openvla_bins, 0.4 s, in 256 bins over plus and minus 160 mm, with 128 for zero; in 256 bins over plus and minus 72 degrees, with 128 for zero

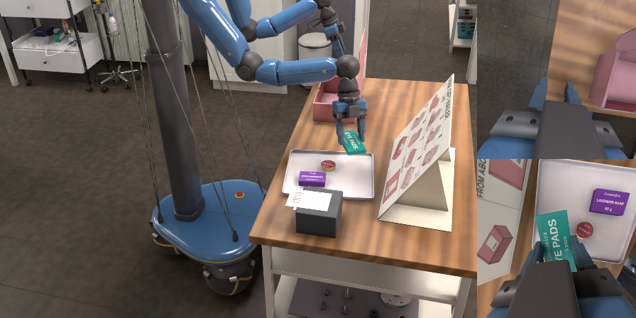R 352 -63 1646, 11 95 29, -99 14 -6, 56. L 415 -439 2145, 39 81 43, -29 55 -78, 36. Base. Camera 990, -8 -83 -56

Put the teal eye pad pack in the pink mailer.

97 70 199 125 87 101 125 128 128 128 128 128 128 97 128 128 128
